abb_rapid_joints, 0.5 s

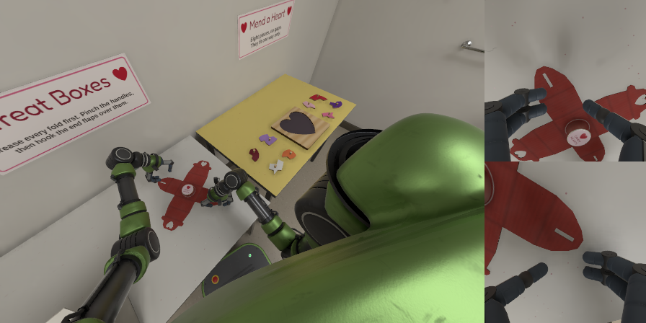R joints -10 -13 122 43 -86 120, 389 -72 805, 3 13 -99, -24 -96 -14, 46, tips 0 -32 130, 12 31 131, -12 31 131. L joints -4 31 73 44 -92 110, 656 95 843, -1 -9 -100, 17 -98 9, 49, tips 0 33 134, 12 -34 137, -12 -32 135. Torso joints 575. Base. Camera 95 -37 1570, 49 -29 -82, -51 -86 0
T_ROB_R: MoveAbsJ [-10.3,-13.3,121.8,42.7,-85.6,119.7], vmax, fine, tool0;
T_ROB_R: g_MoveTo 45.7;
T_ROB_R: Set_thumb [0.0,-31.9,129.7];
T_ROB_R: Set_index [11.5,31.1,130.9];
T_ROB_R: Set_middle [-11.5,30.8,130.9];
T_ROB_L: MoveAbsJ [-3.5,30.7,73.3,44.1,-91.6,110.2], vmax, fine, tool0;
T_ROB_L: g_MoveTo 49.0;
T_ROB_L: Set_thumb [0.0,33.0,133.7];
T_ROB_L: Set_index [11.5,-33.9,137.1];
T_ROB_L: Set_middle [-11.5,-32.3,134.6];
Set_torso [575.5];
Set_base [0.0,0.0,0.0];

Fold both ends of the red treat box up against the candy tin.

T_ROB_R: MoveAbsJ [-10.6,-13.7,119.7,42.8,-83.6,118.2], vmax, fine, tool0;
T_ROB_R: g_MoveTo 46.1;
T_ROB_R: Set_thumb [0.0,-31.4,129.7];
T_ROB_R: Set_index [11.5,30.8,130.6];
T_ROB_R: Set_middle [-11.5,30.4,130.9];
T_ROB_L: MoveAbsJ [0.5,41.0,46.0,47.9,-84.3,90.7], vmax, fine, tool0;
T_ROB_L: g_MoveTo 46.1;
T_ROB_L: Set_thumb [0.0,32.5,129.6];
T_ROB_L: Set_index [11.5,-31.0,130.7];
T_ROB_L: Set_middle [-11.5,-30.8,130.3];
Set_base [-0.1,0.1,0.0];
